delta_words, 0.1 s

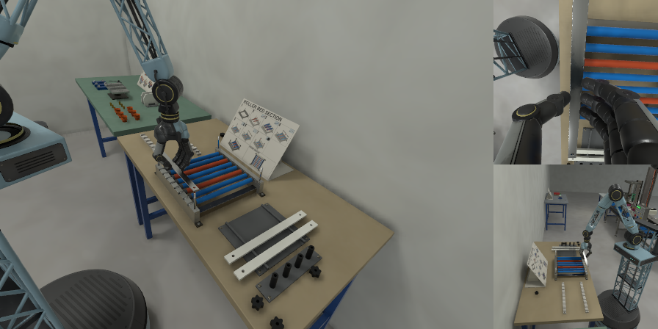R -228 506 765, 0 100 0, 78 0 63, 16, tips 0 -21 175, 30 18 178, 0 18 178, -30 18 178. Base. Camera 1519, 6 53 84, 99 -10 0

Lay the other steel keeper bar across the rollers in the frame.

R right 1 down 4 close 15t500514494i500493498m500492498r500493498 B500500500
